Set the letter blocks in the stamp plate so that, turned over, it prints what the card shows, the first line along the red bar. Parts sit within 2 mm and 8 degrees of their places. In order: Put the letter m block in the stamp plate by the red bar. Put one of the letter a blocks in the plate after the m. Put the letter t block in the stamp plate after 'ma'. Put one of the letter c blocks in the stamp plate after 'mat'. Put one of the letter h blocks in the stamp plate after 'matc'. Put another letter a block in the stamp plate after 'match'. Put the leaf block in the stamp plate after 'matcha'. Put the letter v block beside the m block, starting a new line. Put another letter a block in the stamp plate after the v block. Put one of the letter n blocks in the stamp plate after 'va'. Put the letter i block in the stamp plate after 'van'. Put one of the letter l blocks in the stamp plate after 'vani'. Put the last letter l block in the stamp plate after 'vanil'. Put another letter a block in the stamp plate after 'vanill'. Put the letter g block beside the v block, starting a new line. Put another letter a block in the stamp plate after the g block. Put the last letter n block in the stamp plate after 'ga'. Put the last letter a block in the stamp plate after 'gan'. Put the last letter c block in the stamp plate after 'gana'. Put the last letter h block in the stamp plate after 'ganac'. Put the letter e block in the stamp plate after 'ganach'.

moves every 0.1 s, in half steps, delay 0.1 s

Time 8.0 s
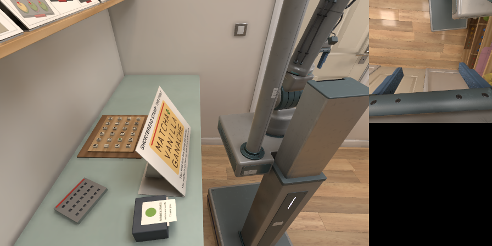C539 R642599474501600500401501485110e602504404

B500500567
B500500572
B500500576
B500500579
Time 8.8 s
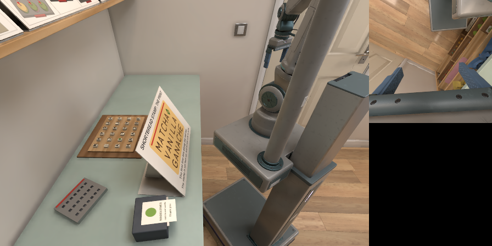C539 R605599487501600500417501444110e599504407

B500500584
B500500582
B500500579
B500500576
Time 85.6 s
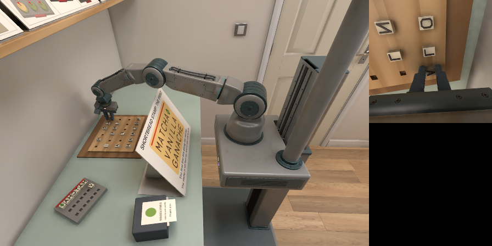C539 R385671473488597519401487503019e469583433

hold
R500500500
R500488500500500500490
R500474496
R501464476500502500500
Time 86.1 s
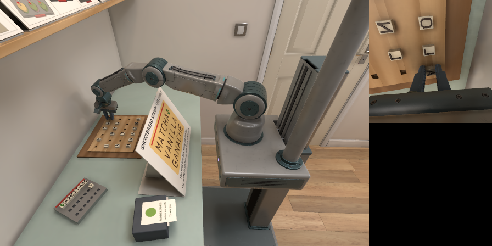C539 R385668472488597519401487503019e469581432

R505462452500506498500e503452478
R508468425500508498500
R509476405500510498500
R510484391500510496500
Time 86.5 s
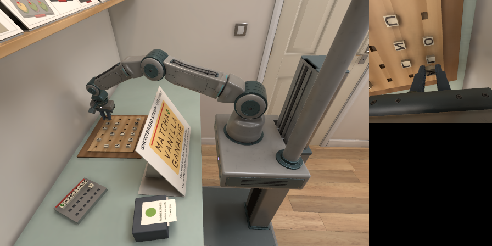C539 R386662458489597520401488509019e470570424

R512486385498510496500
R514490383498512498500
R514492383500512498500
R512494383500510496500
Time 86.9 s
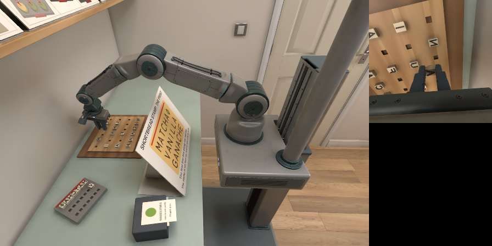C539 R389659430493598520402490518019e470562409

R512496383500510496500
R512498383500510498500
R512498383498510498500
R512500383498510496500
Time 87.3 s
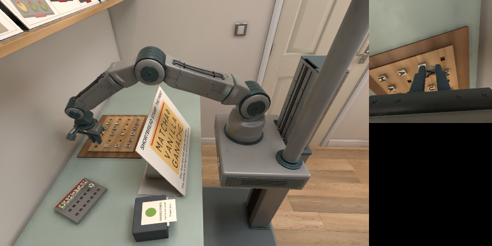C539 R391659407496598520403491525019e471560394

R512502383500510496500
R512504383500510498500
R512506383498510498500e505520448
R512510387498510498500e503526452
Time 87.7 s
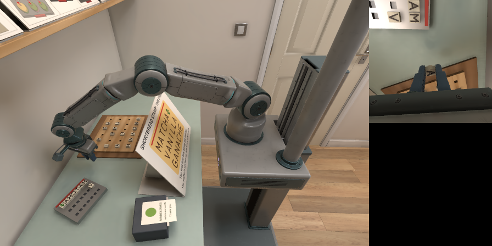C539 R393660382499598519405493532019e472564381

R510510391500510498500
R509512401500510498500
R508516421498510498500
R505518448498508498500
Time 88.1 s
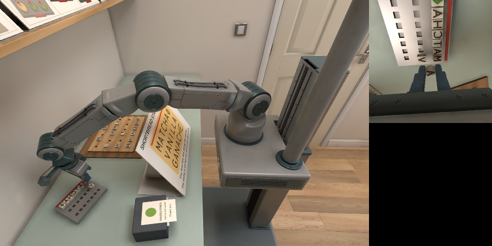C539 R395663359502598518408495540019e473571371

R504518468
R501510484
R500504496
hold
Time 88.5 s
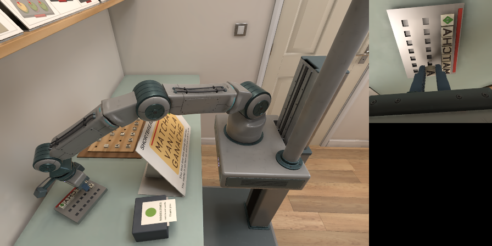C539 R395665356503598518409495541019e472575369

R500500502500502500500
hold
hold
R500508500500500502500
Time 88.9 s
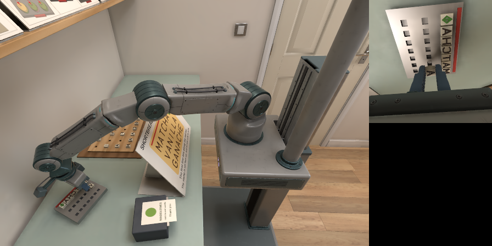C539 R395665356503598518409495542019e472575369

R502516502
R502520502502500502500
R500520502
R500520500
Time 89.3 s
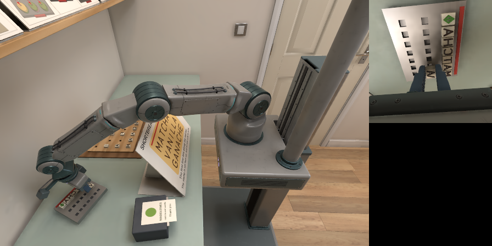C539 R396669357502598519409494542019e472576368

R500518500
R500514500
hold
hold
R500500500
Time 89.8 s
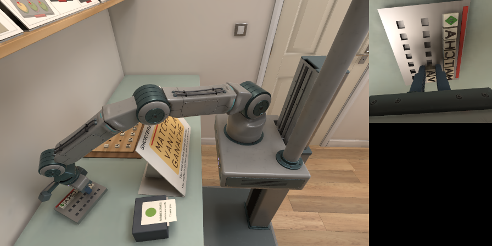C539 R396671357502598519409493542019e472578368

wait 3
R500500500500500500515
R500500500500500500507
hold
hold
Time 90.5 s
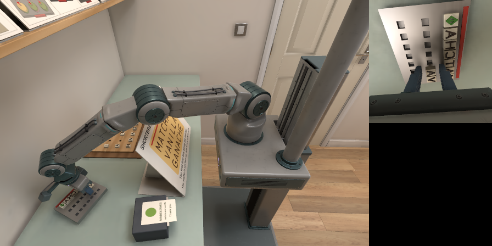C539 R396671357502598519409493542026e472578368

R500496502
R500482502
R499472510498498500500
R494470532498494500500
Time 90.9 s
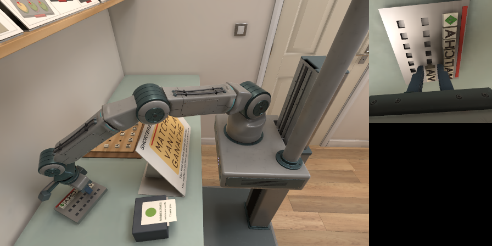C539 R396668357502598519409494541026e472575368

R489472559496492500500
R484476583494488500500
R481482597492486500500
R481488601492484500500
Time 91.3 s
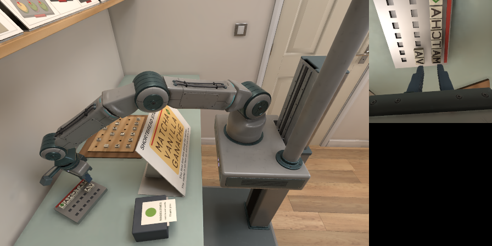C539 R393663371500599516406495535026e471568379

R481492601494484500500
R479496601494486500500
R479498603492486500500
R479502603492484500500
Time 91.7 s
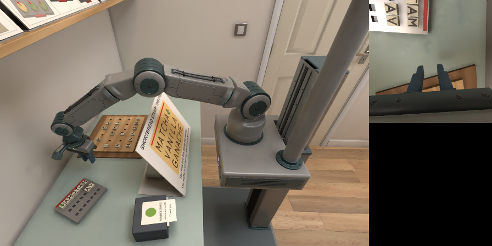C539 R388662396499600510403496523026e469566393

R481504603494484500500
R481506601494486498500
R481510597492486498500
R484514585492484498500
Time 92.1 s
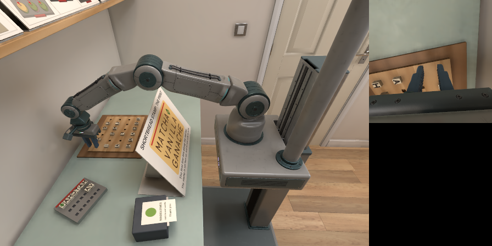C539 R385663415499600505401498513026e467572408

R488516569494486498500
R490518545496490500500
R495518526
R499510510
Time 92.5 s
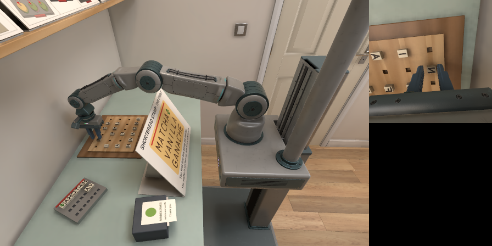C539 R382667429499600501400499504026e465580416

R500502502500500500500
hold
hold
R500510500
